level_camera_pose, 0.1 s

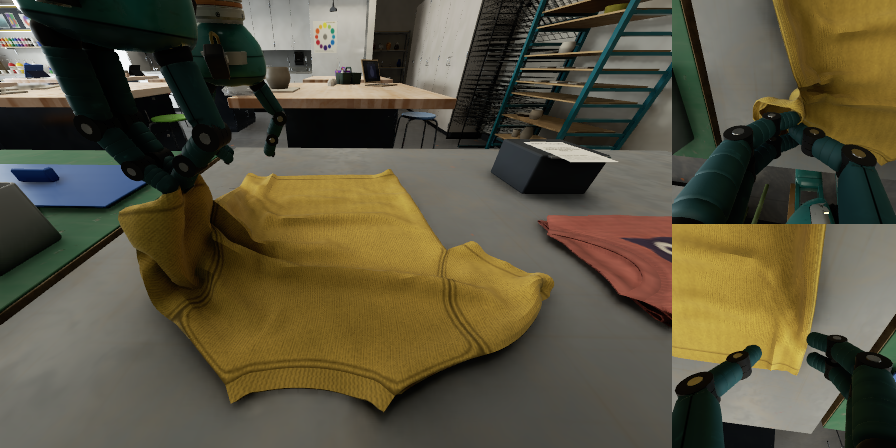R -138 104 356, -2 100 9, -96 0 -28, 45, tips 0 -32 146, 12 31 147, -12 31 147. L -145 75 181, -14 99 1, 99 14 -7, 0, tips 0 13 142, 12 7 143, -12 9 142. Base. Head 0 35. Camera 198, 0 57 82, 100 0 0
R466526339498600509404500472045t500500500i500500500m500500500 L464519295486599501599514493000t500500500i500500500m500500500 B500500500 E500500

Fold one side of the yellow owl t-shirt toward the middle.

R463526339497599510403500475045 L465519295486599501599514493000t500483491i500514491m500510493
